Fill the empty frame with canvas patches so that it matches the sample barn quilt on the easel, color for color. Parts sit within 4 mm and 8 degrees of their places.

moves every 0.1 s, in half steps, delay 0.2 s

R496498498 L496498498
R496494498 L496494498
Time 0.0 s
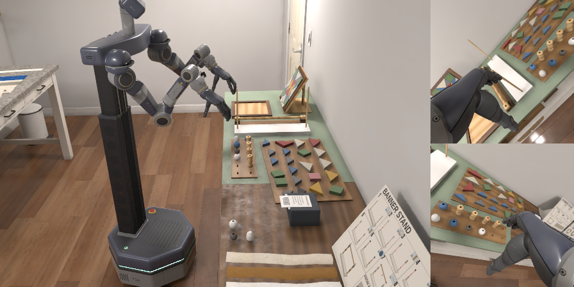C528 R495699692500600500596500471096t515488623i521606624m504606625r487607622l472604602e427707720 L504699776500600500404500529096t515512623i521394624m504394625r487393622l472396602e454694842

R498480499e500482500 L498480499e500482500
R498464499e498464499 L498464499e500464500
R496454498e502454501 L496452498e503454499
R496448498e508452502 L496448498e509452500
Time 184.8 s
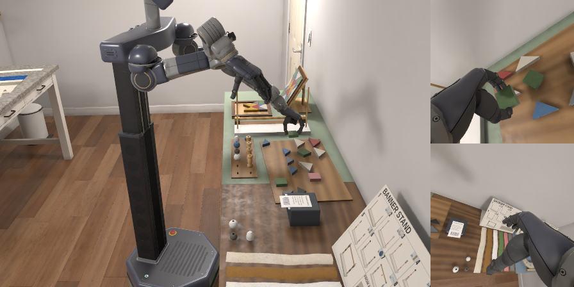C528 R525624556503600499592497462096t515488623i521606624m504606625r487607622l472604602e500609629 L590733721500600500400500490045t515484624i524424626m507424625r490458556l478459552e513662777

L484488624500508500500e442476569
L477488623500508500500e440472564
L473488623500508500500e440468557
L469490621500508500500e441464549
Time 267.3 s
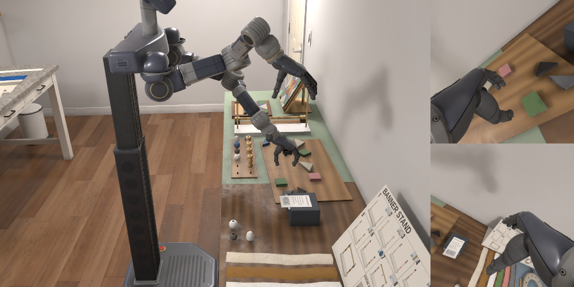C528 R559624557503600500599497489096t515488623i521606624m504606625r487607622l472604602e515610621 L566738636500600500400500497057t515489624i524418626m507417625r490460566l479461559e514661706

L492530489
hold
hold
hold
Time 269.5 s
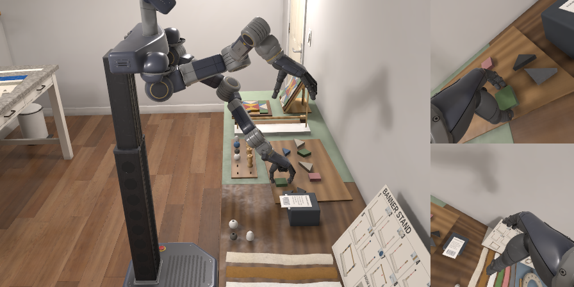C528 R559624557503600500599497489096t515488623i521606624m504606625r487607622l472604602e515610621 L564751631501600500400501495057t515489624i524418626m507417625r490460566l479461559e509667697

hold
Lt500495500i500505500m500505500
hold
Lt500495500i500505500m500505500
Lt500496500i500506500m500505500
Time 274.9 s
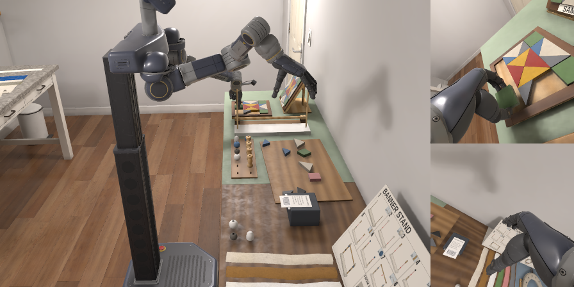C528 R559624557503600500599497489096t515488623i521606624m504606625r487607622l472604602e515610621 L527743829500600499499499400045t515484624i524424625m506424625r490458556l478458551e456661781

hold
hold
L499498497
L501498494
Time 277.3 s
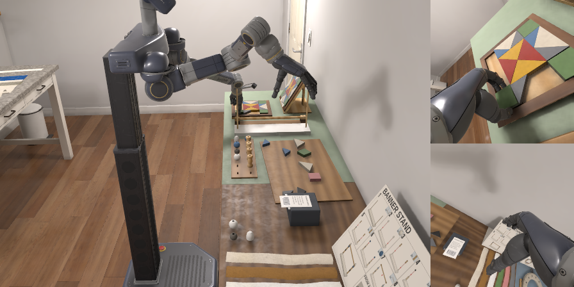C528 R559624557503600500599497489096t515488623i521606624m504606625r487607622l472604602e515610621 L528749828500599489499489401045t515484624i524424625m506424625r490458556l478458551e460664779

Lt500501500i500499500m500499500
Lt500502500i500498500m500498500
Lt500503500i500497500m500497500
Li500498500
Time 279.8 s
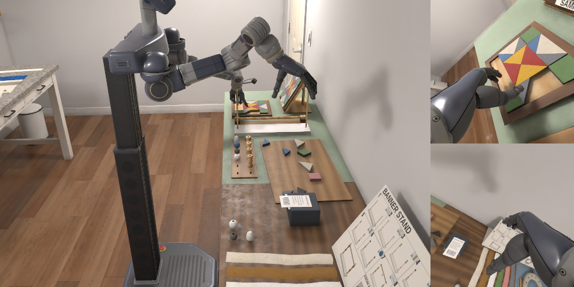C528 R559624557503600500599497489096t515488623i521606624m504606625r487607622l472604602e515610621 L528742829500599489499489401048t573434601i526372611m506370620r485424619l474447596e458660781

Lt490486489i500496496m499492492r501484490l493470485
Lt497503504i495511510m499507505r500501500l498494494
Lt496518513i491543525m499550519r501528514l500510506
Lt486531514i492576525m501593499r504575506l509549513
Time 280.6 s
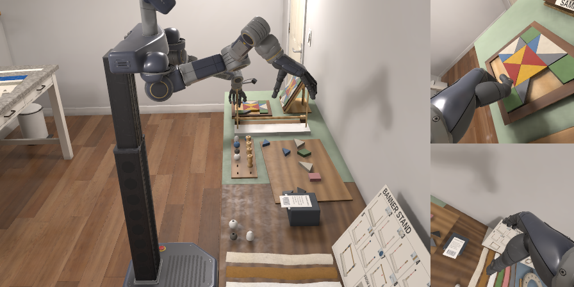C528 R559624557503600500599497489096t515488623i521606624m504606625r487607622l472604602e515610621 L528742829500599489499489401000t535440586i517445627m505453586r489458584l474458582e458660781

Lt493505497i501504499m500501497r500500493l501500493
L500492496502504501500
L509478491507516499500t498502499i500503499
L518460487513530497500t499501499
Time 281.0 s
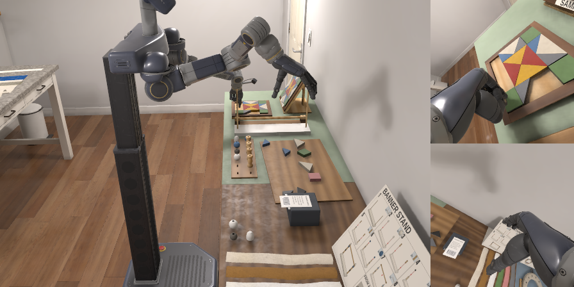C528 R559624557503600500599497489096t515488623i521606624m504606625r487607622l472604602e515610621 L528742828499599489498489401000t522455581i517450625m506456575r490460566l478461561e458660781

L523444481515542497500
L527434478513548497500e468464515
L529432479506550496500e477462515
L531432480501552498500e482462513
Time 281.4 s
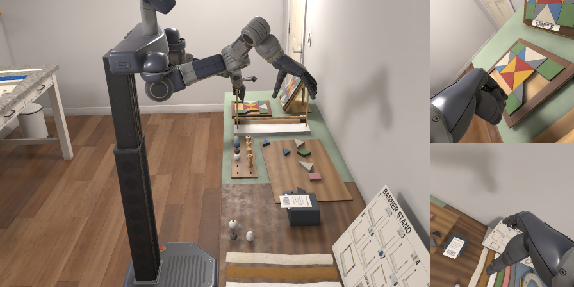C528 R559624557503600500599497489096t515488623i521606624m504606625r487607622l472604602e515610621 L534731825500600499468499405000t521456581i517452624m506457575r490460566l478461560e451655784

L532434481500552500500e489460512
L532432481500552500500
L531432480500552500500
L528436481498548499500
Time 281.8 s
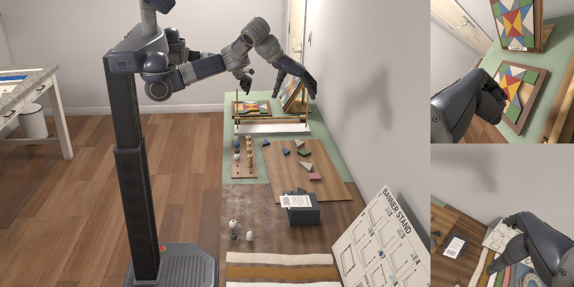C528 R559624557503600500599497489096t515488623i521606624m504606625r487607622l472604602e515610621 L541716821500600500434500425000t521456581i517452624m506457575r490460566l478461560e447646787

L523448482498540499500
L515462488501528498500e510486503
L505480494501514498500
L499492497500504500500
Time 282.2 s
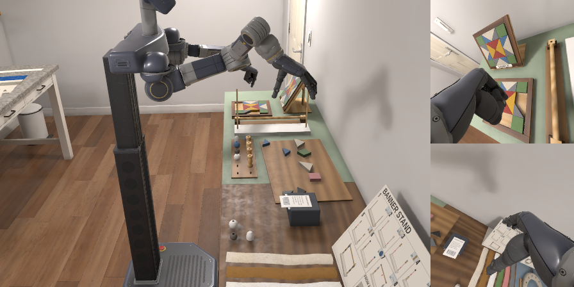C528 R559624557503600500599497489096t515488623i521606624m504606625r487607622l472604602e515609621 L547705818500600500414500448000t521456581i517452624m506457575r490460566l478461560e448641787

hold
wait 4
L496500498
hold
L496498498
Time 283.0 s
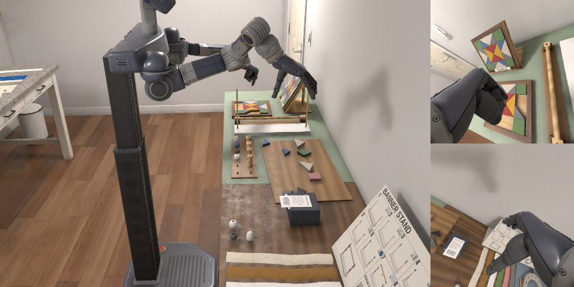C528 R559624557503600500599497489096t515488623i521606624m504606625r487607622l472604602e515609621 L547704818500600500414500450000t521456581i517452624m506457575r490460566l478461560e448641788

hold
hold
B499494500
B497480499
B495465499
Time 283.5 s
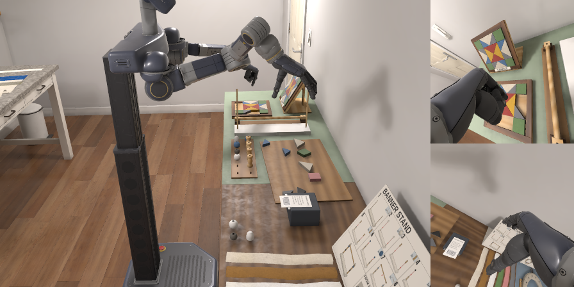C528 R559624557503600499599497489096t515488623i521606624m504606625r487607622l472604602e515609620 L547705817500600500414500450000t521456581i517452624m506457575r490460566l478461560e447641787

B494455498
B494454498
B495461499
B497474499
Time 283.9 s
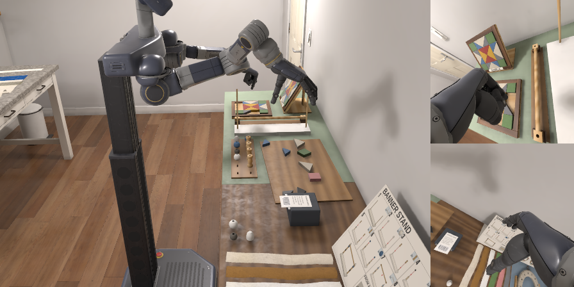C528 R555624536503600500599497488096t515488623i521606624m504606625r487607622l472604602e512609601 L544704797500600501413500450000t521456581i517452624m506457575r490460566l478461560e445641769

hold
hold
hold
hold
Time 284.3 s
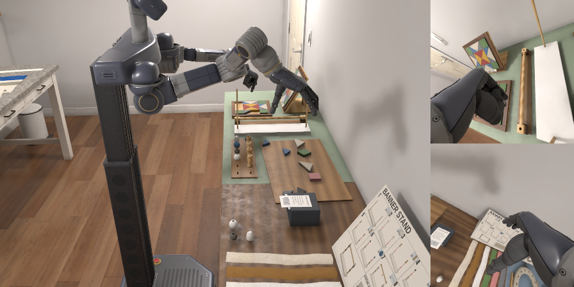C528 R554624530503600500599497488096t515488623i521606624m504606625r487607622l472604602e511610596 L544704791500600501413500450000t521456581i517452624m506457575r490460566l478461560e445641762

hold
hold
hold
hold
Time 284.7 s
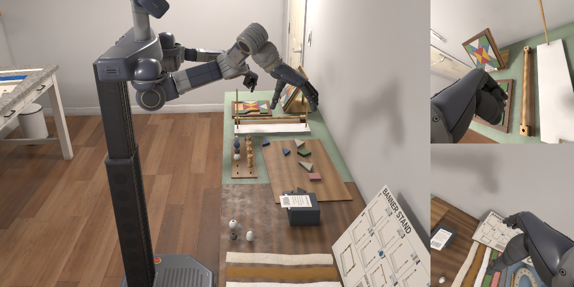C528 R554624531503600500599497488096t515488623i521606624m504606625r487607622l472604602e511609595 L544704792500600500413500450000t521456581i517452624m506457575r490460566l478461560e444641763

hold
hold
L497474496500514500500
L498450481500528500500
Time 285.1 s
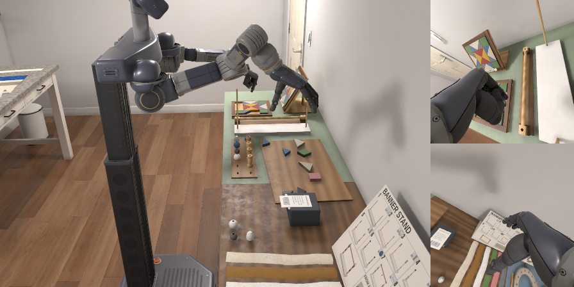C528 R554624532503600499599497488096t515488623i521606624m504606625r487607622l472604602e511609596 L544705792500600500413500450000t521456581i517452624m506457575r490460566l478461560e444641762

L504470448500540500500
L508510419500548500500e497520496
L511534409500550500500e501530494
L510544411500552500500e509540491
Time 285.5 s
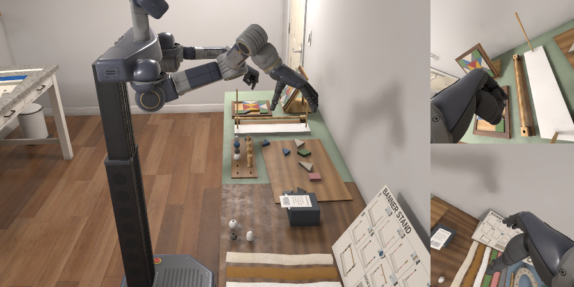C528 R554624531503600500599497488096t515488623i521606624m504606625r487607622l472604602e511610595 L545700782500600500403500477000t521456581i517452624m506457575r490460566l478461560e443642762

L512550412498552499500e514542489
L510548411498552499500
L509546408500552500500
L511546409500552500500
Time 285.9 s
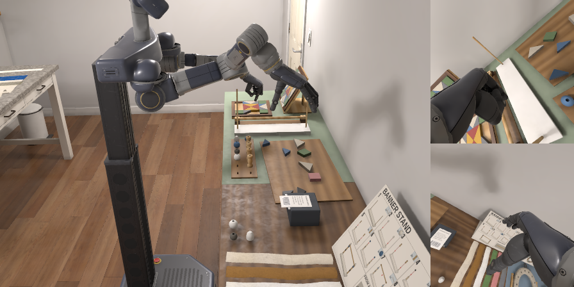C528 R554624532503600499599497488096t515488623i521606624m504606625r487607622l472604602e511610596 L547711762500600500401500517000t521456581i517452624m506457575r490460566l478461560e445651760

L511548409500552500500e540532484
L510548411500550500500e545528483
L510552415500550500500e549532478
L509560421500552500500e555534472
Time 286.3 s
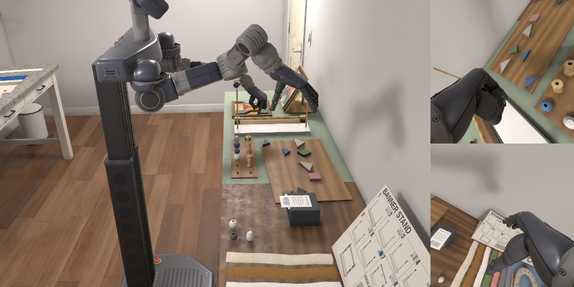C528 R554624531503600500599497488096t515488623i521606624m504606625r487607622l472604602e511609596 L550722742500600500416500554000t521456581i517452624m506457575r490460566l478461560e453659756

L506574440500552500500e560536466
L502582461500548500500e563534460
L501576480500538500500e556528461
L498562495501524498500e543522468
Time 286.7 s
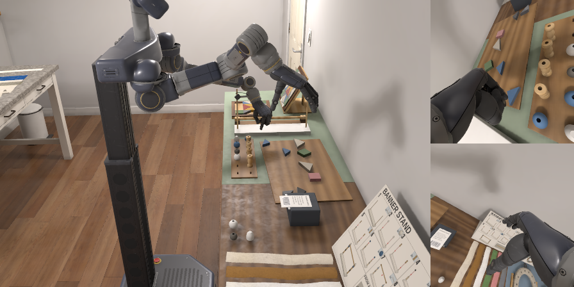C528 R554624531503600500599497488096t515488623i521606624m504606625r487607622l472604602e511609596 L552739729499600500443500582000t521456581i517452624m506457575r490460566l478461560e466666749

L496534498501512498500
hold
L497498501
L497498501
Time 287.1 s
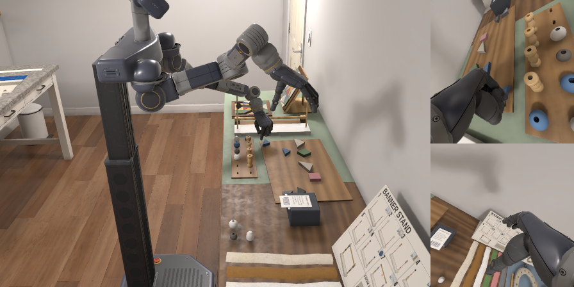C528 R554624531503600500599497488096t515488623i521606624m504606625r487607622l472604602e511609596 L552747728500600500453500588000t521456581i517452624m506457575r490460566l478461560e471669745

hold
L499504497500498500500
L499510497
L499516497
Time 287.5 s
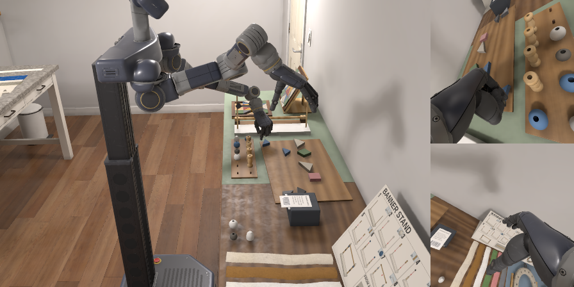C528 R554624531503600500599497488096t515488623i521606624m504606625r487607622l472604602e511609596 L552748728500600500452500588000t521456581i517452624m506457575r490460566l478461560e471670744

L496518498
L496516498
L499510497
L505502496
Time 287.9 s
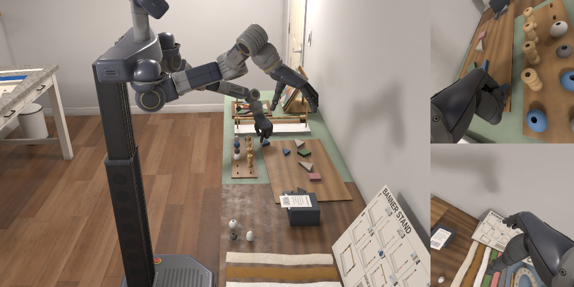C528 R554624531503600500599497488096t515488623i521606624m504606625r487607622l472604602e511609596 L552752728500600500452500588000t521456581i517452624m506457575r490460566l478461560e472671743

L512498495
L514498494
L513498493
L506498496
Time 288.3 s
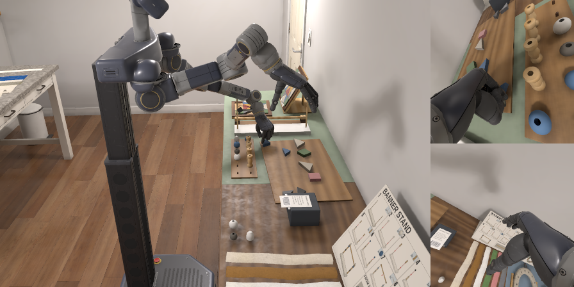C528 R554624531503600500599497488096t515488623i521606624m504606625r487607622l472604602e511609596 L554753727500600500452500588000t521456581i517452624m506457575r490460566l478461560e475671741

hold
L496494500
L493488501
L496468500
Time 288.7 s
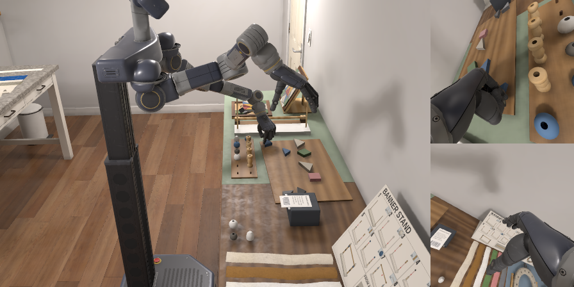C528 R554624531503600500599497488096t515488623i521606624m504606625r487607622l472604602e511609596 L555752727500600500452500588000t521456581i517452624m506457575r490460566l478461560e476671740

L496448498e491478522
L498440499e489472526
L498444499e492478520
L496464498e497488510
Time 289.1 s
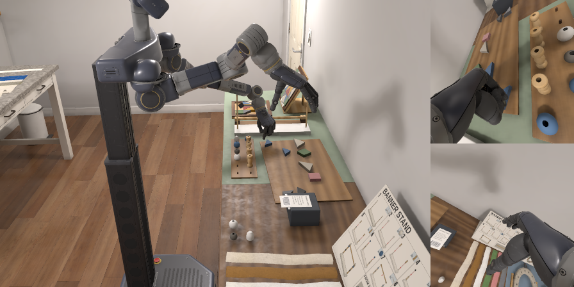C528 R554624531503600500599497488096t515488623i521606624m504606625r487607622l472604602e511609596 L555743727500600500452500588000t521456581i517452624m506457575r490460566l478461560e473667745

Le502494501
L498498499
hold
Li500499500
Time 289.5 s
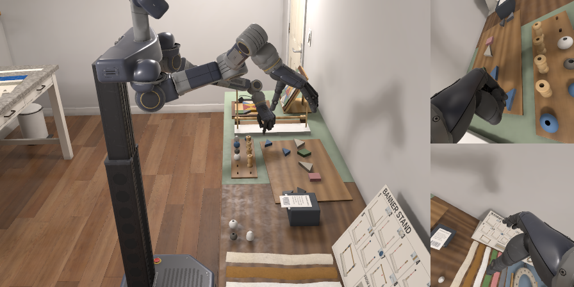C528 R554624531503600500599497488096t515488623i521606624m504606625r487607622l472604602e511609596 L555739727500600500452500588000t521456581i517452624m506457575r490460566l478461560e472665747

Lt499500508i499491503m500500504
Lt498509529i500474505m499495522
Lt495533542i502458503m499473543
Lt495551533i506454498m500448544l501500500
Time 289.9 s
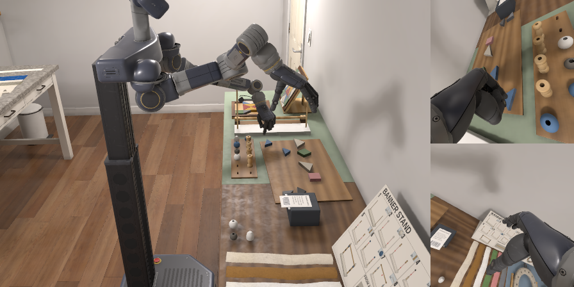C528 R554624531503600500599497488096t515488623i521606624m504606625r487607622l472604602e511609596 L555739727500600500452500588000t520456591i516442627m506457582r490460566l478461560e472665747

Lt497545514i504473497m501449526
Lt499527500i505483496m501465507
Lt500511498m501483500
hold
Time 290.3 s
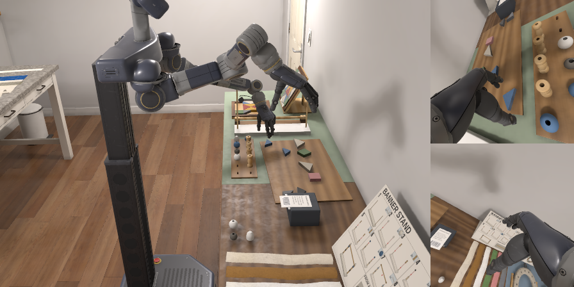C528 R554624531503600500599497488096t515488623i521606624m504606625r487607622l472604602e511609596 L555739727500600500452500588092t516508624i522399626m506402626r490460566l479461560e472665747

hold
L498480499500488500500t500496501i500504501m500504500
L499460497498472499500t499489501i500512501m500511500
L507450495499460497500t499487501i500513501m500511500
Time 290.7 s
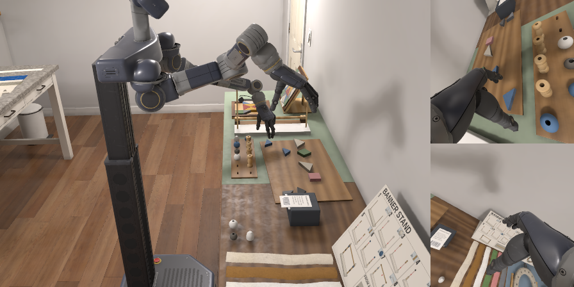C528 R554624531503600500599497488096t515488623i521606624m504606625r487607622l472604602e511609596 L555738727500600500451500587096t516512623i524394624m506394626r490460566l479461560e472665747

L516452490500454500500t500487500i500511500m500511500e481478519
L524482488500452500500t500489500i500511500m500512500e497484510
L527520487500450500500t500488500i500511500m500512500e505500498
L518548491500450500500t500487500i500511500m500512500e504512493
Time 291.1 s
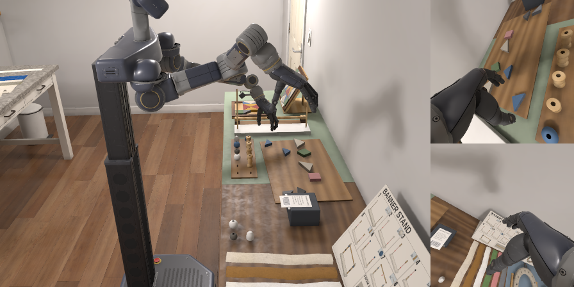C528 R554624531504600500599496488096t515488623i521606624m504606625r487607622l472604602e511609596 L559729726500600500423500564069t515495624i524412626m506410626r490460566l479461560e465662752

L505562494500452500500t500489500i500511500m500512500e500516491
L497558496500462500500t500499500i500501500m500501500e500518491
L496542498501472498500t500495499i500503499m500503499r500500499l500500498e502514492
L496522498501484498500t500497500i500503500m500503500r500500501l500500499e504508493
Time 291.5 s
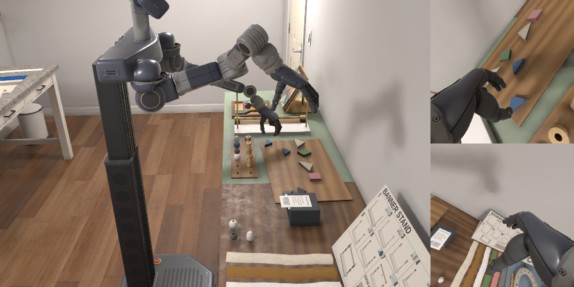C528 R554624531503600500599497488096t515488623i521606624m504606625r487607622l472604602e511609596 L562741725500600500406500534043t515483625i524424626m506424626r490460566l479461560e465665750

Lm500505500r500500501e505502496
L498502499t500499500i500501500m500501500
L498500499t500493499i500504499m500503499r500500498l501500499
L498500499t500499500i500501500m500501500r500500499l500500501
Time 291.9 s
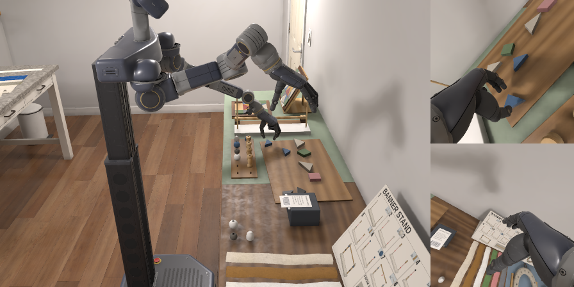C528 R554624531503600500599497488096t515488623i521606624m504606625r487607622l472604602e511609596 L561745725500600500404500527038t515480624i524427626m506427625r490460566l478461559e465666749

L494512499
L492526498500498500500r500500501l500500501
L494526499
L496520498
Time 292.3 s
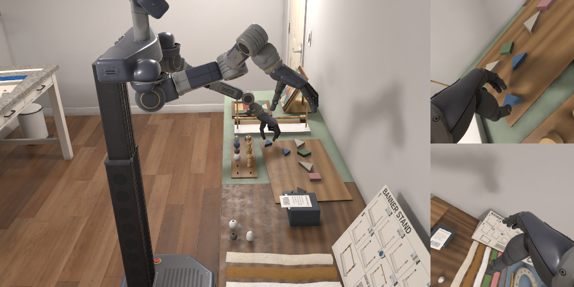C528 R554624531503600500599497488096t515488623i521606624m504606625r487607622l472604602e511609596 L561748725500600500404500527035t515478624i524428626m506427625r490460566l478461560e465668748

L498514499
L498506499
L498502499
hold
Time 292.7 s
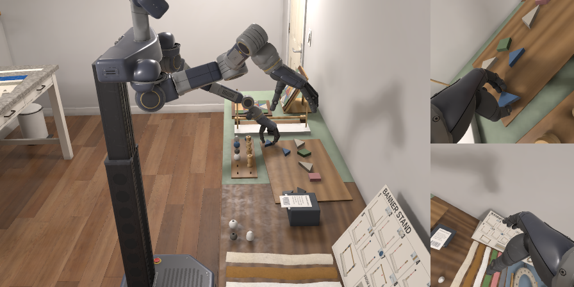C528 R554624531503600500599497488096t515488623i521606624m504606625r487607622l472604602e511609596 L561751725500600500404500527036t515479624i524428626m506427625r490460566l478461560e465670747

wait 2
Lt500495500i500506500m500505500
hold
Lt500495500i500506500m500505500
Lt500496500i500506500m500505500
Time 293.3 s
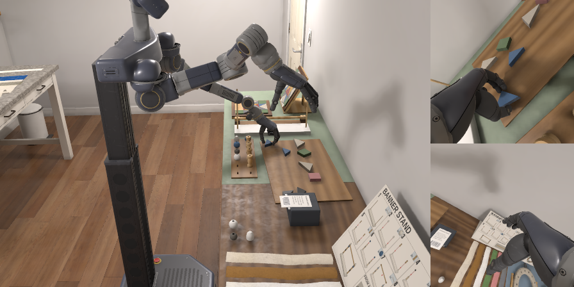C528 R554624531503600500599497488096t515488623i521606624m504606625r487607622l472604602e511609596 L561752725500600500404500527031t515476624i524431626m506430625r490460566l478461560e466670747

Lt500501500i500506500m500505500
Lt500497499i500502499m500501499
Lt501492498i499502499m500502499r500500498l501500499
Lt501486496i499503498m500503498r500500497l501500497
